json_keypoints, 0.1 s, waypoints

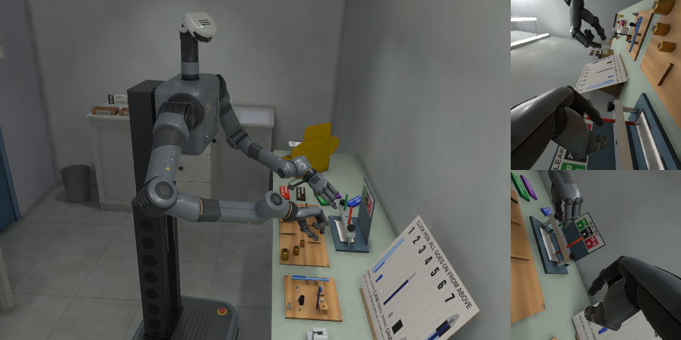R 555 -238 150, 53 -4 -85, 67 64 39, 8, tips 16 29 124, 25 63 125, 6 44 75, -13 40 67. L 614 32 125, 76 -12 -64, -18 91 -38, 5, tips 17 -31 124, 25 -62 125, 6 -44 75, -13 -40 67. Base. Camera 489 -1420 897, -12 90 -41, 99 15 4
{"right": {"points": [491.2, -233.2, 251.9, 545.3, -246.6, 144.7, 563.9, -228.8, 155.5], "thumb": [16.4, 29.1, 123.5], "index": [25.0, 63.1, 125.0], "middle": [5.6, 43.8, 75.1], "ring": [-13.1, 40.2, 67.3]}, "left": {"points": [523.6, 45.8, 202.3, 612.1, 43.2, 120.4, 616.7, 20.1, 130.0], "thumb": [16.9, -30.9, 123.6], "index": [24.8, -62.1, 125.4], "middle": [5.6, -43.6, 74.9], "ring": [-13.1, -40.1, 66.8]}, "base": [0.0, 0.0, 0.000]}

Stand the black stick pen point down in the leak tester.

{"right": {"points": [491.0, -232.9, 251.6, 544.9, -246.2, 144.4, 563.7, -228.3, 155.2], "thumb": [16.3, 29.3, 123.5], "index": [24.9, 63.2, 125.0], "middle": [5.6, 44.0, 74.2], "ring": [-13.1, 40.2, 66.7]}, "left": {"points": [529.2, 64.1, 206.1, 589.4, 72.6, 101.9, 598.1, 49.2, 108.2], "thumb": [17.0, -31.0, 123.6], "index": [24.6, -62.1, 125.4], "middle": [5.6, -44.3, 74.8], "ring": [-13.1, -40.1, 66.9]}}
